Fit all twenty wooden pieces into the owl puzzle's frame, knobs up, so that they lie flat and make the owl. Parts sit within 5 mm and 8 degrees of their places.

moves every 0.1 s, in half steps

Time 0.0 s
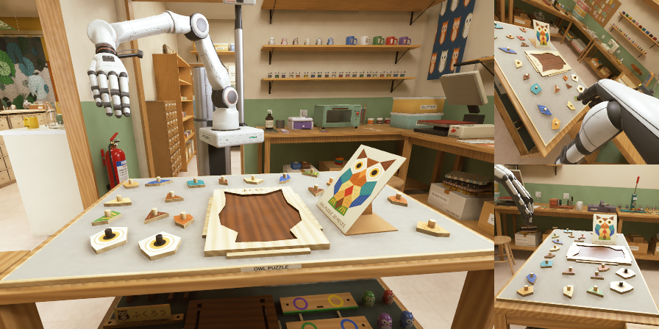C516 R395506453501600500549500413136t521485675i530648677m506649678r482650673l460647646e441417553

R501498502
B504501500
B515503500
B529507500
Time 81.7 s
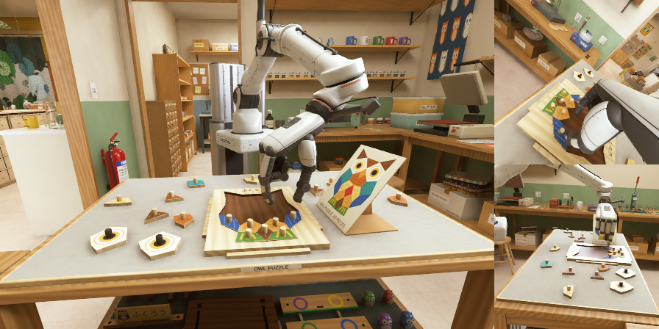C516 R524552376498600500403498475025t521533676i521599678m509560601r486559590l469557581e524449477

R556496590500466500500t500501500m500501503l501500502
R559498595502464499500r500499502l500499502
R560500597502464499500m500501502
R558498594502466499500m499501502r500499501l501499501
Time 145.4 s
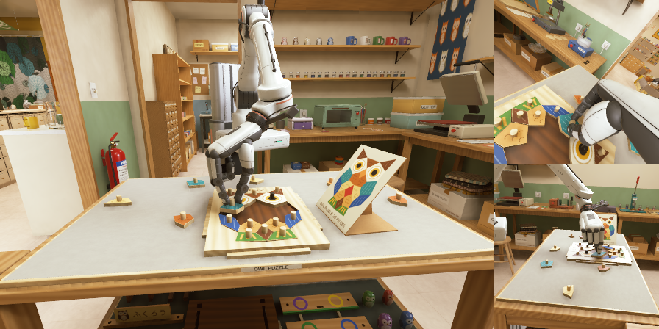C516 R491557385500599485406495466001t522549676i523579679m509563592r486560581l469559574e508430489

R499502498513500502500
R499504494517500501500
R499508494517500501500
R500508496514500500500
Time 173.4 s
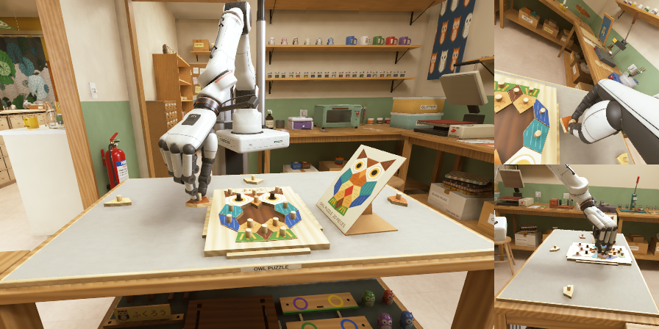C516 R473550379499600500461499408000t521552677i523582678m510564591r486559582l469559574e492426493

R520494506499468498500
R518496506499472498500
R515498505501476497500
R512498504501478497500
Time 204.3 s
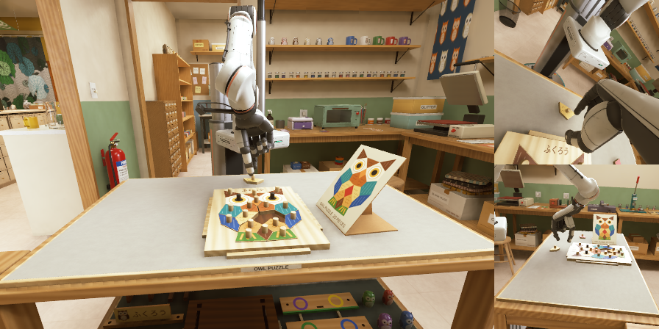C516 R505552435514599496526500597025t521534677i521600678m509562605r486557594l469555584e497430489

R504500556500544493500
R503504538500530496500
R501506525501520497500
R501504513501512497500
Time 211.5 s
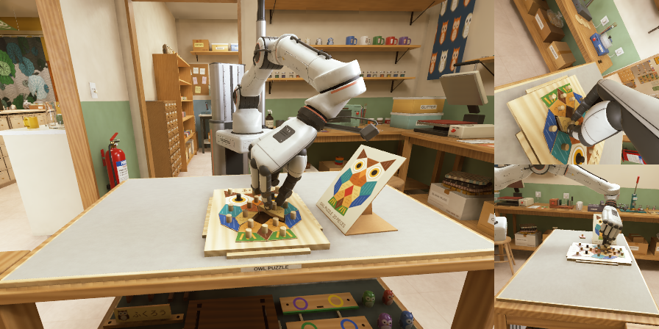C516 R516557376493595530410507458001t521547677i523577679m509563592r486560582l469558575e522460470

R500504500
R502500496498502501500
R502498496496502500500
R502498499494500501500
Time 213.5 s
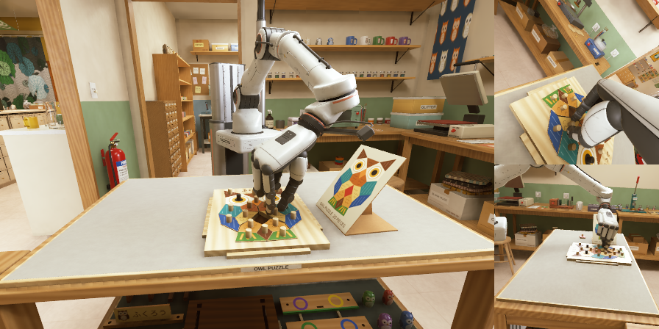C516 R517559377491598515409498458005t521544677i523578680m509563592r486560582l469558575e523452474

R508466509t501489500i498519499m500499507r500498506l500500504
R521460522497500499500t500485500i498520498m500500504r500498506l500499505
R538466538496500498500t500489500i499514499m500498506r500500505l500500504
R557478559496500498500t500496500m500498506r500501504
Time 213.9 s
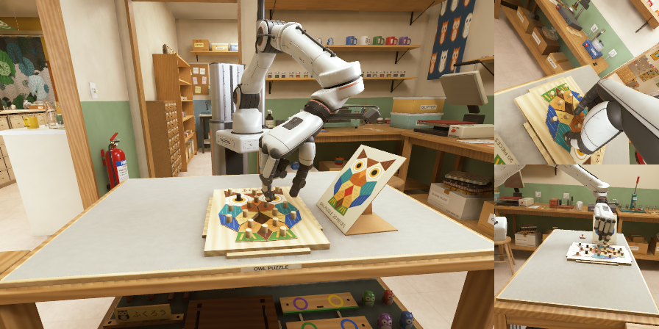C516 R522553381492599513409498458029t521531677i521599678m509563598r486558588l469557580e524446479

R569492573496500498500t500502500i500500499m500499507r500500503l501500502
R574498581493500497500t500504500i500499500m500500503r500500503l501500502
R573498580495500496500i500499500m500501503
R578498576497500495500r500499502l500499502
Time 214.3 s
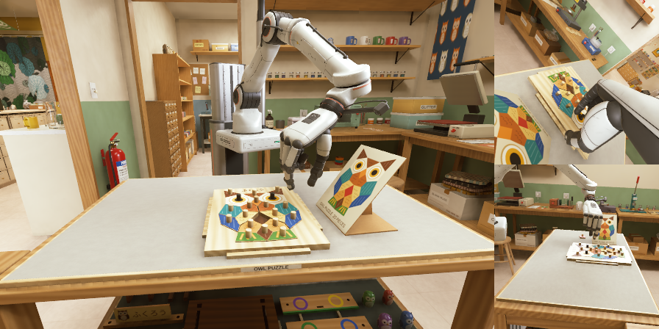C516 R539552399494600508409498458025t521534677i521600678m509561604r486558592l469557582e529436489

R584498571497500495500
R587498561495504496500
R590498557495508496500l501499501
R584500552498518497500
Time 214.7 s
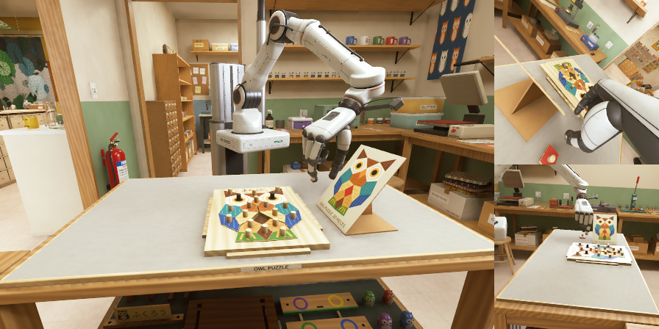C516 R558552412496600503408498462025t521534677i521600678m509562605r486557594l469556584e536433497

R574500544498526497500
R563500537498528497500
R551502530498524497500
R536506520500516496500
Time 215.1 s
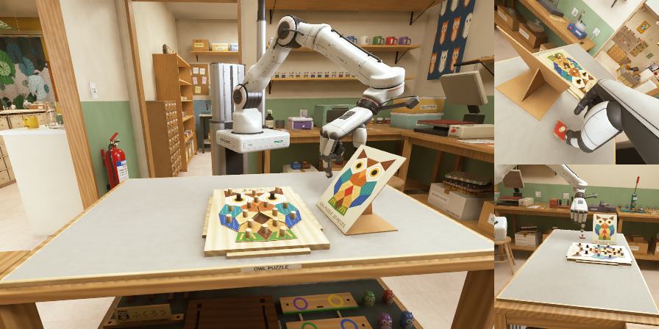C516 R571552420498600501402498480025t521534677i521600678m509562605r486557594l470555584e544437498

R519510512501510497500
R508506505501506497500
R501502502
R498500501
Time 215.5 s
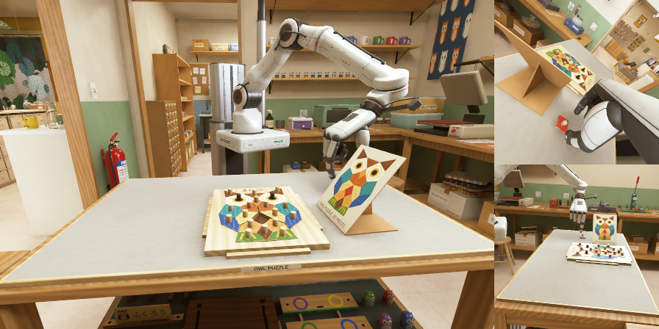C516 R574554421499600501401500484025t521534677i521600678m509562605r486557594l470555584e546439497

R498498501500500500500
R498498501
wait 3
R497498499
hold
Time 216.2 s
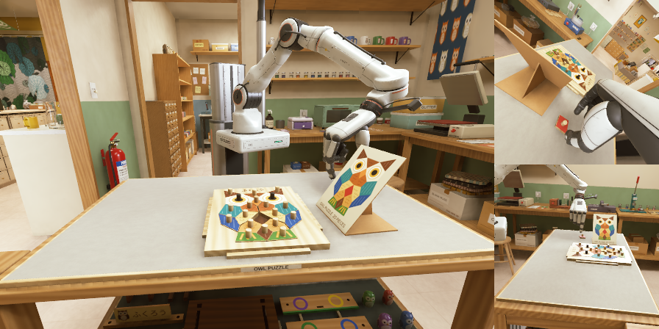C516 R574554421499600501401499484025t521534677i521600678m509562605r486557594l470555584e546440497

R496498500
hold
hold
hold
R498508497t500505500i500494500
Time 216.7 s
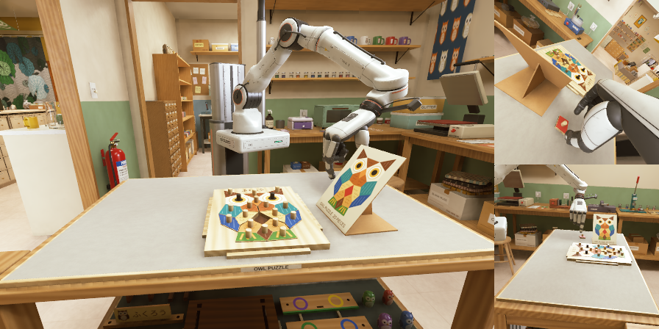C516 R573554420499600501401499484025t521534677i521600678m509562605r486557594l470555584e546439497

R495518491
R495526491t500505500i500494500
R496526493t500504500i500494500
R497524495t500504500i500494500
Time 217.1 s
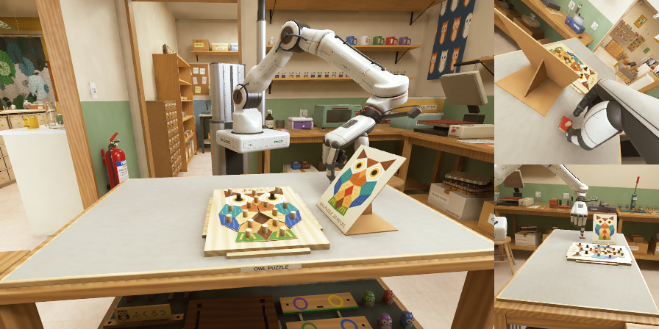C516 R573559419499600501401499484016t522540677i522593678m509562605r486557594l470555584e547443495

R498518497498498501500t500504500i500494500
R498510501t500504500i501494500
R498504501t500505500i501494500
Rt499505500i500494500
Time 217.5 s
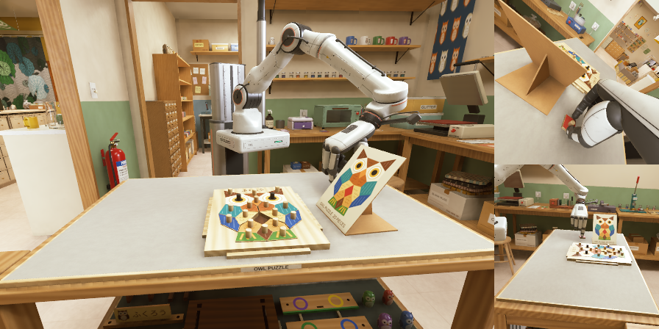C516 R573562418498600501401498483007t522545677i523585679m509562606r486557594l470555584e548444494

Rt499505500i500494500
R498498501t500505500i501494500
Rt500505500i501493500
Rt500503499i500496498
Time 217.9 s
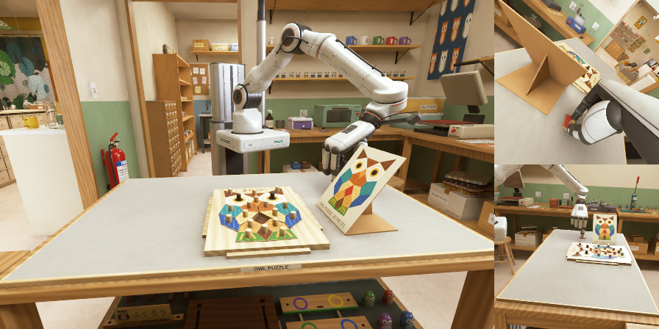C516 R573562418498600500401499483000t521549677i523580680m509562606r486557594l470555584e548444494

Rt501506498i501492497m500500496r500501497l500501497
Rm500499495r500500496l501501496
Rt501509498i501492498r500500496
R497496502m500500495r500500496l501501497
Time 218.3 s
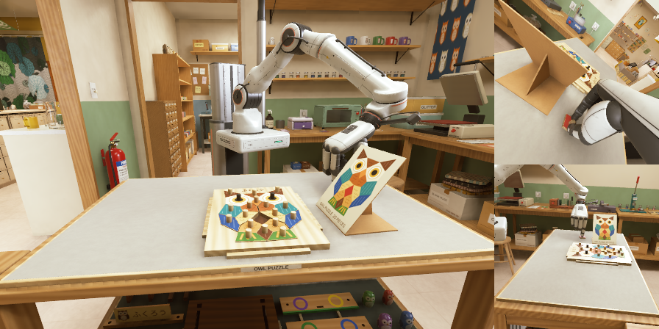C516 R573562418498600501401499483000t521550677i523579679m509561601r486557590l470556581e548444494

R493484500m500500495r500500496l501501497
R486470497502500499500i502491497m500500496r500501496l500501497
R474452495m500500496r500501496l500501497
R457442491503500498500
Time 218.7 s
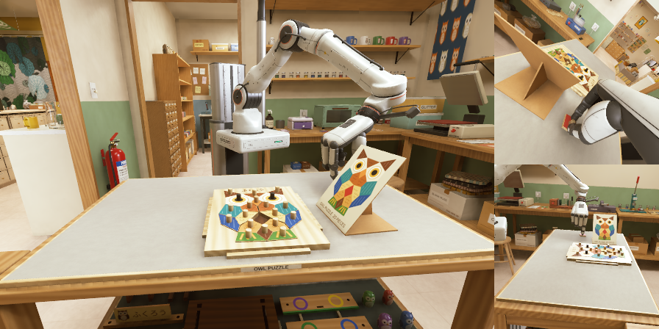C516 R570556417499600501402499483000t521550677i523579679m509561596r486558585l470558577e545441495

R431450484505498497500m500501497r499501497l500501497
R409470474507496496500
R398486464507494496500t501508498m500502498r500502498
R398494457507492496500
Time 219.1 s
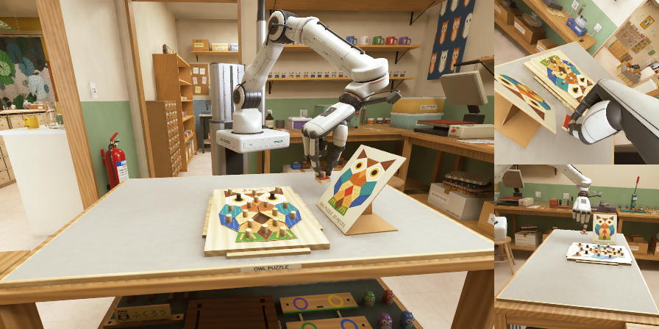C516 R556549413502600505402503480000t521550677i523579679m509562593r486559582l469559574e534433495

R405498441506484499500
R413500427506474499500
R421500422506468499500
R422498419506466499500
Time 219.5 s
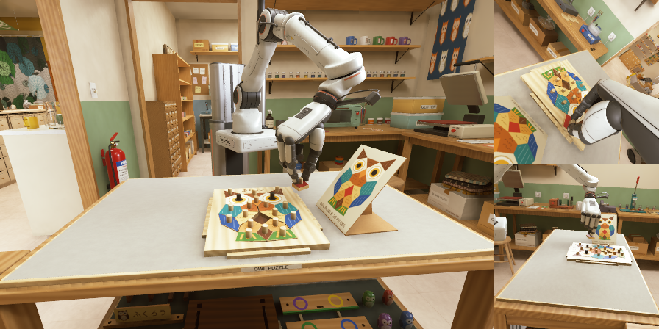C516 R536549400503599512406507466000t521550677i523579679m509564592r486560582l469559574e525434490

R422498419505464497500
R421498422505462497500
R426498430504462500500
R435500437503466501500
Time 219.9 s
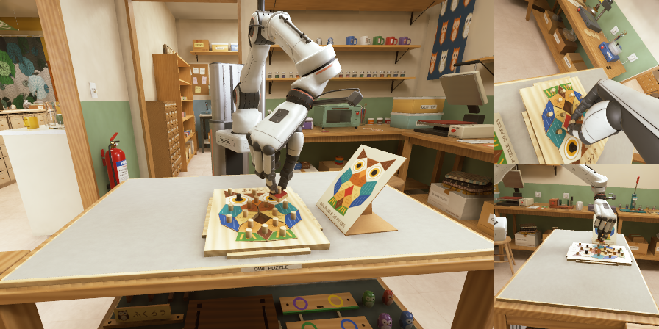C516 R517549381501598520421513440000t521550677i523579679m509564592r486560582l469559574e516438483

R449508452503472501500
R460514466500480500500
R478520480498488501500
R493522493
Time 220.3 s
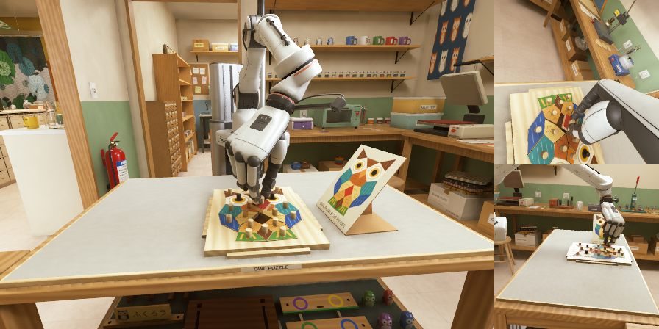C516 R508552373498597522431515429000t521550677i523579679m509564592r486560582l469559574e512442479

R502514499
R501504502
R501500502
hold
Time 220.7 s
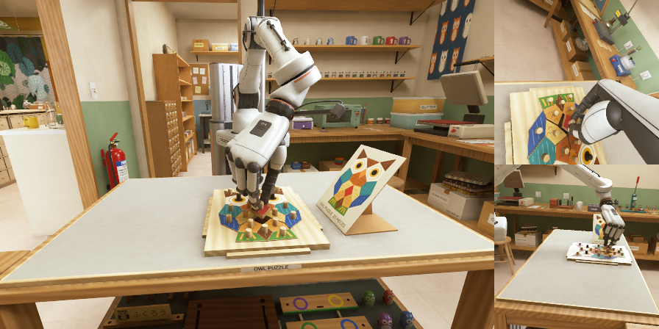C516 R508554373497598521431514429000t521550677i523579679m509564592r486560582l469559574e512443478

hold
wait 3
R502498503
hold
hold
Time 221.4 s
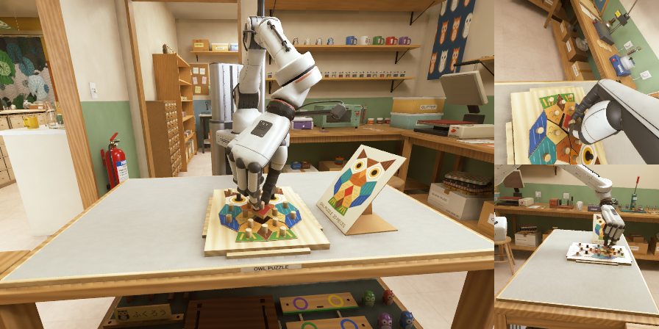C516 R509554373497598521431514429000t521550677i523579679m509564592r486560582l469559574e512443478

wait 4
R500500500
R500502500t502508498i500492498
R500506500500502500500
R500506500
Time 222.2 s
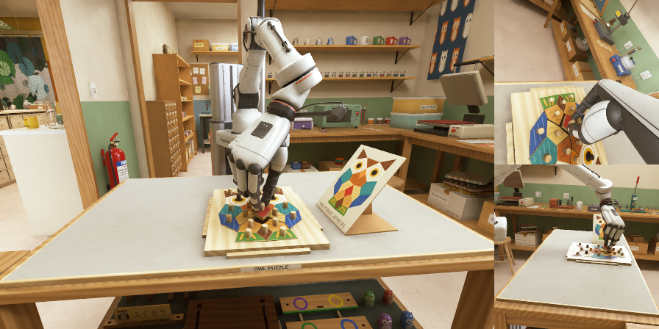C516 R509555373497598521431514429000t522550677i523579679m509564592r486560582l469559574e513443478

R499506503
R499506503
R500504500
R501500494499500498500
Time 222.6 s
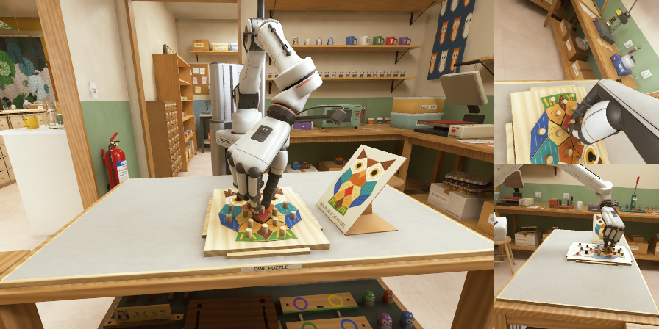C516 R509557372497598521431514429000t522550677i523579679m509564592r486560582l469559574e513444477

R501498497494500499500
R498498501490500499500
R499500506483500499500
R499504510476500499500
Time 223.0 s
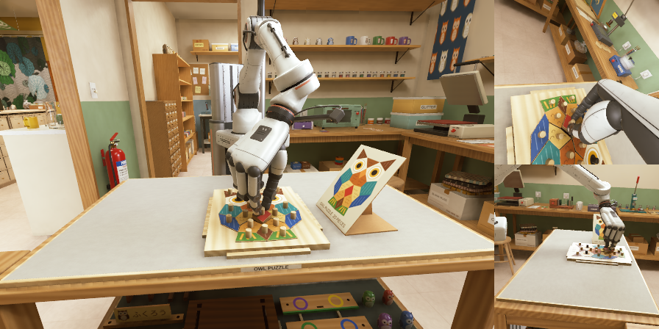C516 R509557372498599514431509428000t522550677i523579679m509564592r486560582l469559574e512442479

R500508514475500497500
R501508513479500497500
R500506512487500498500
R501504509
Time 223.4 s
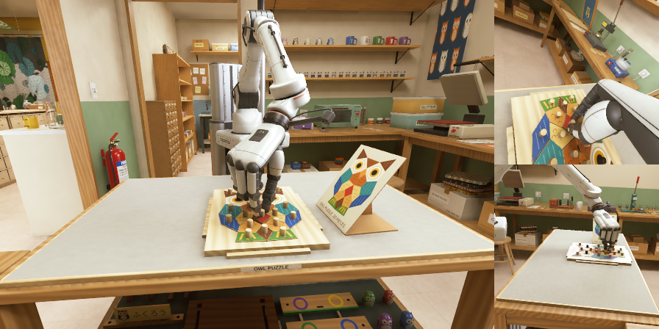C516 R509559373500600499431500428000t522550677i523579679m509564592r486560582l469559574e512436484

hold
hold
hold
R499500503t501504499i501496499
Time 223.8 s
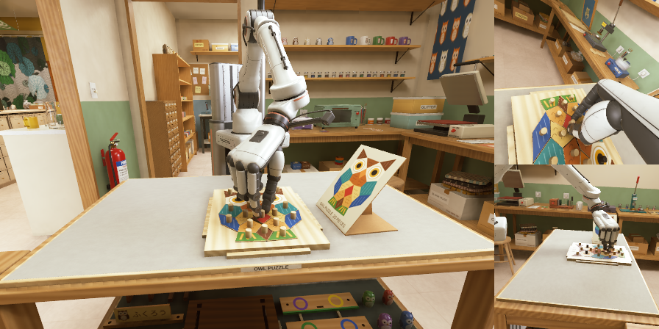C516 R509560374500600499431499428000t522550677i523579679m509564592r486560582l469559574e512436484

Rt500501500i500499500
Rt500499500i500501500
Rt500498500i500501500
Rt500498500i500502500
